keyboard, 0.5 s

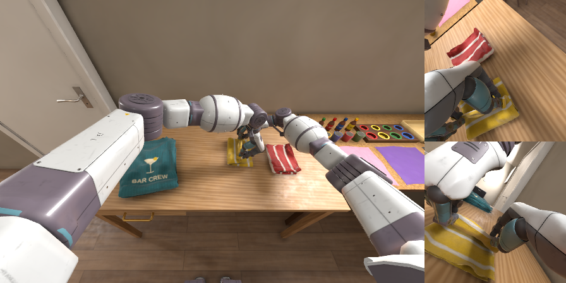R 176 680 639, -50 87 0, -86 -50 6, 0, tips 21 48 152, 31 67 154, 6 65 154. L 172 677 499, -49 87 0, -87 -49 6, 0, tips 21 -41 153, 29 -60 154, 6 -57 153. Base. Head 0 49. Camera 1546, 0 75 66, 100 0 0

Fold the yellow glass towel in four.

R> d15 f22 s1 L> d14 f21 s1
